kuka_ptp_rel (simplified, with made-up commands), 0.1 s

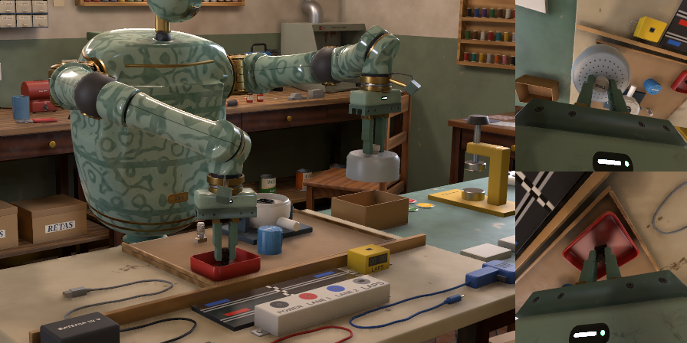R joints 105 23 -114 58 -100 88 -148, 635 -220 48, 0 0 -100, -44 -90 0, 15. L joints 108 12 -80 42 133 -129 77, 652 160 214, 0 0 -100, 1 -100 0, 25. Torso joints 268. Base. Camera 1870 -1165 533, -75 62 -21, 64 77 1

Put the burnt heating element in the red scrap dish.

R: PTP_REL {A1 0.04, A2 0.05, A3 0.00, A4 0.12, A5 -0.02, A6 -0.02, A7 0.08}
R: GRIP(30.1)
L: PTP_REL {A1 0.01, A2 0.09, A3 -0.01, A4 0.18, A5 0.04, A6 -0.01, A7 0.10}
L: GRIP(0.3)
